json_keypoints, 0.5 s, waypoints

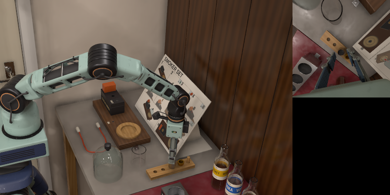R 571 -176 80, -1 -1 -100, 52 85 -1, 45. Base. Camera -76 -1353 1261, 34 76 -56, 92 -38 3
{"arm": {"points": [572.4, -175.0, 199.8, 554.4, -203.8, 80.2, 588.4, -148.1, 79.5]}, "base": [0.0, 0.0, 0.000]}

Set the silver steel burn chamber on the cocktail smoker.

{"arm": {"points": [570.9, -175.7, 172.4, 554.5, -206.7, 53.0, 585.7, -149.3, 51.7]}, "base": [-0.1, 0.0, 0.000]}
